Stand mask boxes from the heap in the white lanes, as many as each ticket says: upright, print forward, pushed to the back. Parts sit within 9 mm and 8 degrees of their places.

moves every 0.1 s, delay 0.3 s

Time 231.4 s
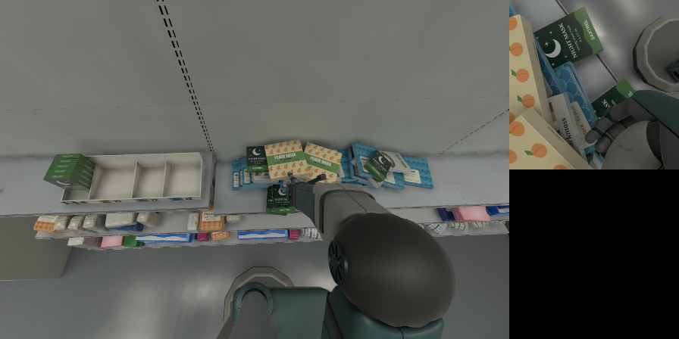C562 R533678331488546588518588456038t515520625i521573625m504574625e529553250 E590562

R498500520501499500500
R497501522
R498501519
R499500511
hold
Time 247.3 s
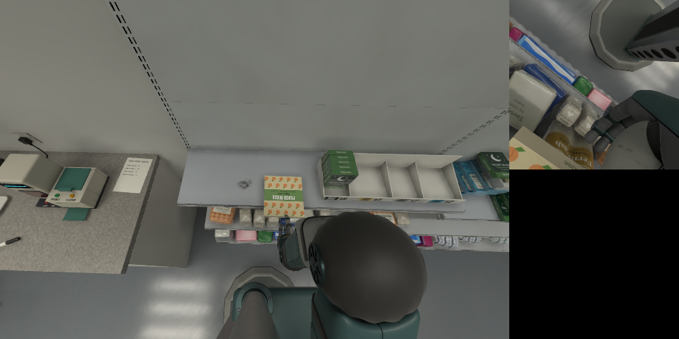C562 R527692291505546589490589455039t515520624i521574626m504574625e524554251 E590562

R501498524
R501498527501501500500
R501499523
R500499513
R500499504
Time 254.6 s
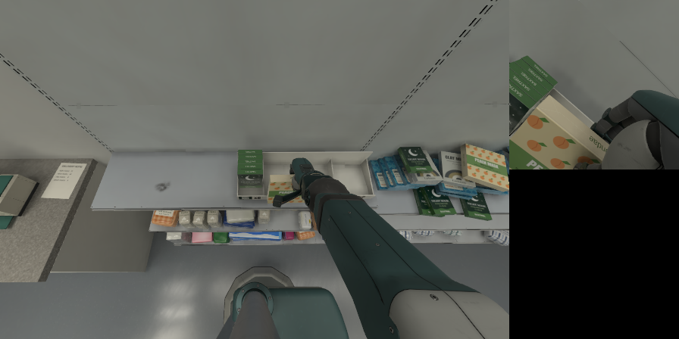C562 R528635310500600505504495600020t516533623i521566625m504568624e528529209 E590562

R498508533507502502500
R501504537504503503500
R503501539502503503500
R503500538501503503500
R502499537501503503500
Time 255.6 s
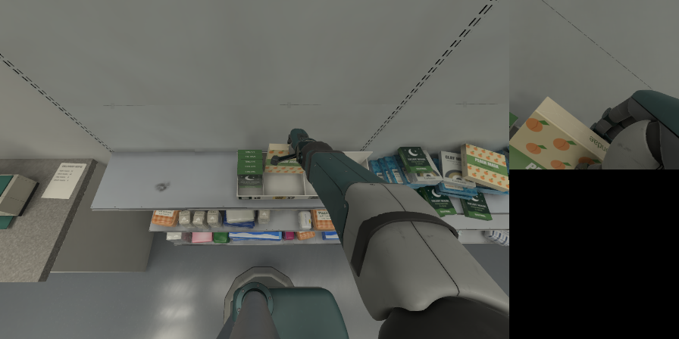C562 R528638342494599514513487598020t515533623i521566625m505569625e528539232 E590562

hold
hold
hold
R500499500t504521492m500493498
R500502500501500500500
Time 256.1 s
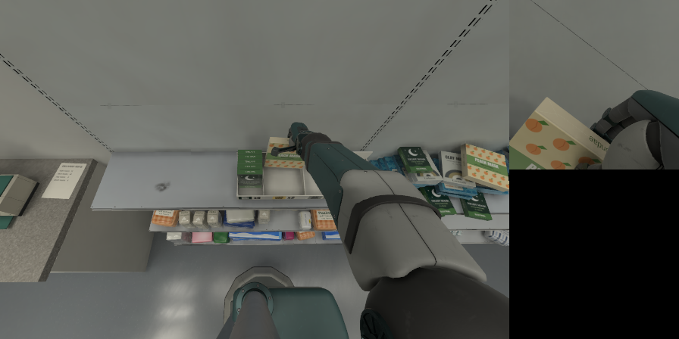C562 R528638346493599515514486598020t515533623i521566625m505569625e529542237 E590562

R500509501502500500500
R502513501502501501500
R506510501
R506508500501501500500
R502510501500499499500
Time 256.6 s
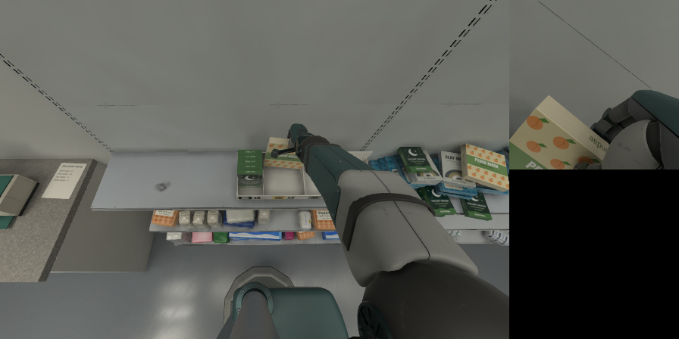C562 R528641347493598517515484598020t516533623i521566625m505568625e529542238 E590562

R496514503500496497500
R491518507500494495500
R491520508500494496500
R493518509501495497500
R496511506501497498500
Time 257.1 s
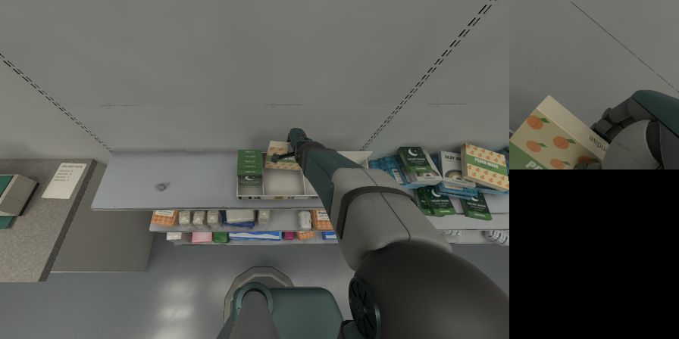C562 R528649349496598517510483598020t516533623i521566625m505568625e529546243 E590562

R498504502
hold
hold
R500501500t501511497i499493498m500497499
Rt500499500i500499500m500499500
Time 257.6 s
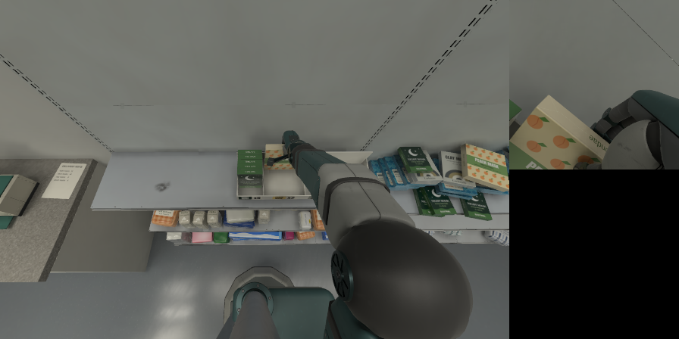C562 R526655352498598518505483598020t516533623i521567625m505568625e528550247 E590562

R500501499t500498500i500502500m500502500
Rt500496500i500504500m500504500
Rt500498500i500503500
hold
Rm500498500
hold
R500496500
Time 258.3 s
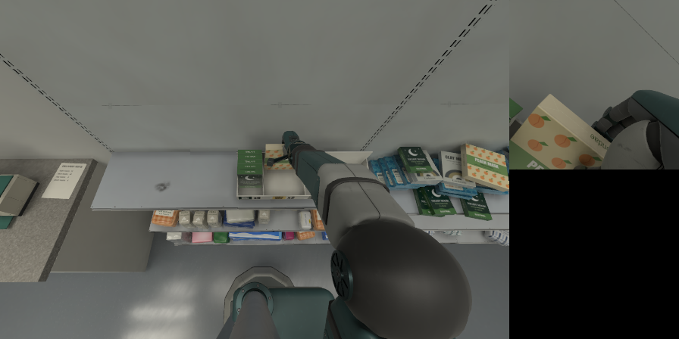C562 R526655352498598518505483598028t516529624i521571625m505573625e528550247 E590562

R500490500i500498500
R500483500
R500478501
R500478494
R501483481t500496500
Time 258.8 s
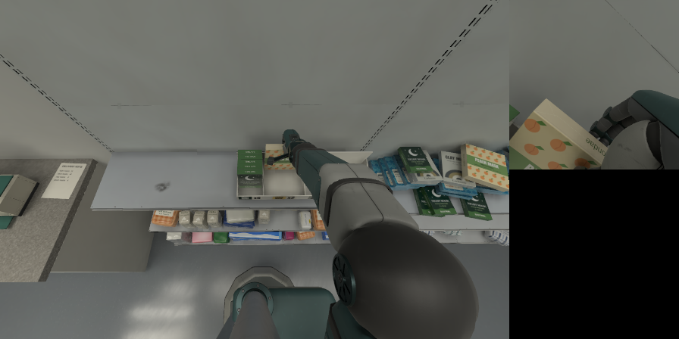C562 R526652352498598518505483598027t516529624i521570625m505570625e528549246 E590562

R503486467499500499500t500495500i500501500
R507487454499501499500m500501500
R509487444
R510488440498502500500i500501500
R511489439497502500500t500499500
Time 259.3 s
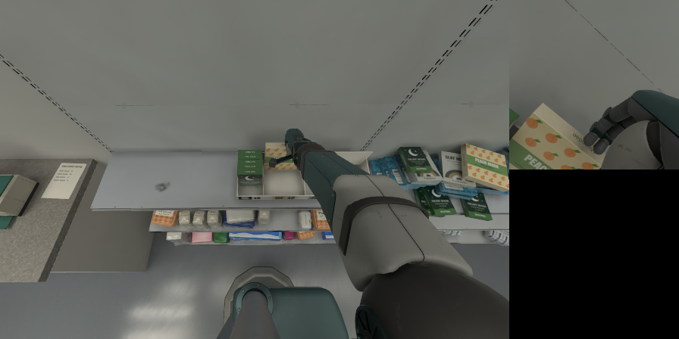C562 R527643342499598517505483598030t515525624i521570625m505570625e528542237 E590562

R512489439497503499500
R511489443t500499501
R509491450498502499500
R507494465498502500500
R504498485
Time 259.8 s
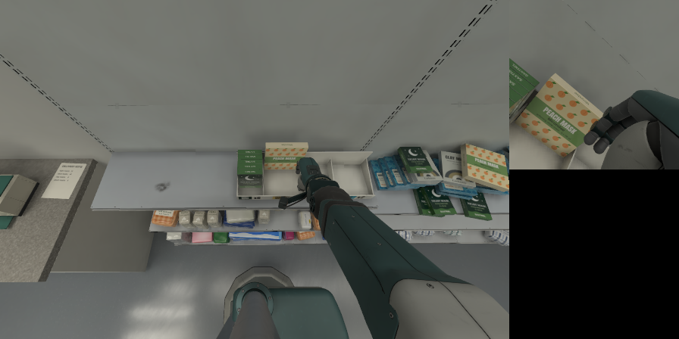C562 R533635307501599515509485598033t515523624i521571625m505571625e528528205 E590562

R502500498
hold
hold
R500499499500500500500
R500499499
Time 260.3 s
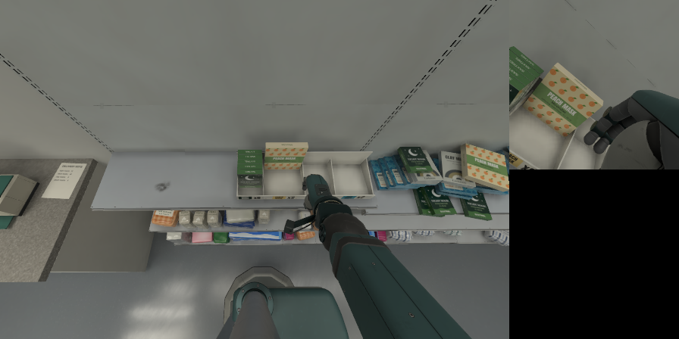C562 R535634298501599514511486598033t515523625i521571625m505571625e528527196 E590562

R501499499
hold
hold
hold
B502500500
